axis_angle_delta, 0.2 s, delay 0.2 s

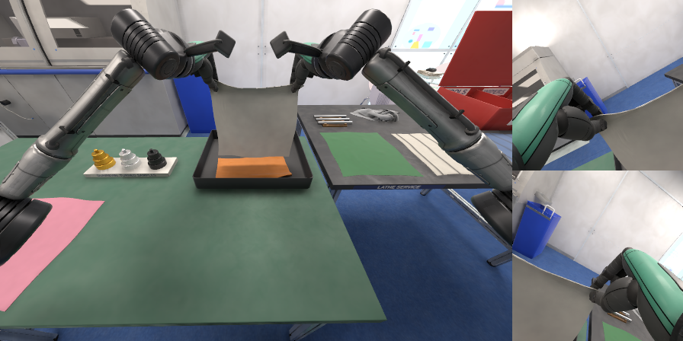R 676 -98 271, 56 14 -81, 82 0 57, 0, tips 12 39 124, 17 50 125, 6 45 63, -10 43 56, -22 42 51. L 675 107 273, 57 -14 -81, -82 0 -58, 0, tips 14 -39 125, 17 -51 126, 6 -45 63, -10 -43 56, -22 -42 51. Base. Head 0 28. Camera 190 0 396, 75 0 -66, 0 -100 0

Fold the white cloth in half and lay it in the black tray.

right position: 2.9 0.1 -2.5; rotation: 0.37 -0.83 -0.42 0.1; thumb: 0.5 1.9 -0.7; index: 0.3 -1.7 -0.7; middle: 0.0 0.0 0.1; ring: 0.0 0.0 0.0; little: 0.0 0.0 0.0
left position: 3.0 0.2 -2.4; rotation: -0.17 -0.94 0.29 0.1; thumb: 0.3 -2.1 -0.8; index: 0.4 2.0 -0.9; middle: 0.0 0.0 0.0; ring: 0.0 0.0 0.0; little: 0.1 0.1 0.0
